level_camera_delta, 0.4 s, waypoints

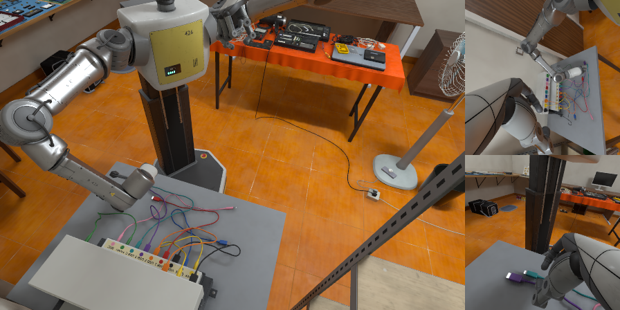R -337 875 596, -43 90 10, 29 3 96, 9, tips 17 31 122, 18 67 122, 7 47 79, -11 44 70. L 36 357 719, 31 86 -40, 87 -8 49, 17, tips 16 -28 122, 17 -74 123, 7 -47 80, -11 -44 71. Base. Camera 923, 3 76 65, 100 -4 0

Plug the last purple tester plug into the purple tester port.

R453527511500498500503t500499501i499503502m500500501r500500500 L500500500500500500500t500499500i500500500m500499500r500500500 B500500500
